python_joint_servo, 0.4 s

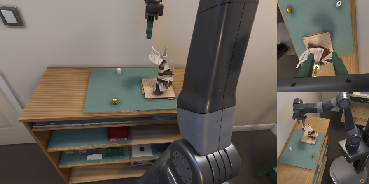R joints 25 27 68 0 86 111, 488 -274 1157, -1 0 -100, 69 -73 -1, 38. Torso joints 474. Base. Camera 75 242 1409, 48 -57 -67, -72 -69 7
arm.servo_j([0.438, 0.469, 1.186, -0.005, 1.494, 1.945])
arm.gripper.move(0.038)
torso.move(0.474)
base.move(0.000, 0.000, 0.000)

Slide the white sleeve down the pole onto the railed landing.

arm.servo_j([0.340, 0.667, 1.094, -0.002, 1.386, 2.043])
